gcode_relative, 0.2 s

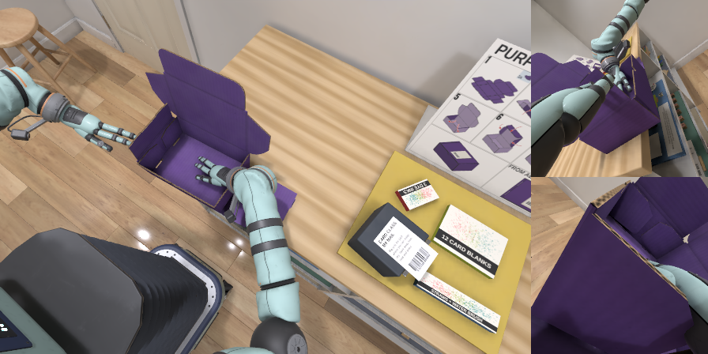R 465 -59 780, -3 12 -99, 13 98 12, 25, tips 47 87 62, 22 120 82, 2 130 84. L 379 192 883, 10 -26 -96, -35 89 -28, 25, tips 46 -87 63, 22 -121 81, 4 -130 85. Base. Camera 328 -293 1440, 32 20 -93, 56 -83 1

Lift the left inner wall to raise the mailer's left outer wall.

T1 G91 G1 X0.0 Y0.0 Z0.0 A0.0 B0.0 C0.0 S9.6
T1 M100 (middle) 0.8 -1.1 0.4
T2 G91 G1 X15.3 Y-23.6 Z-2.4 A4.4 B1.8 C-2.8 S25.4
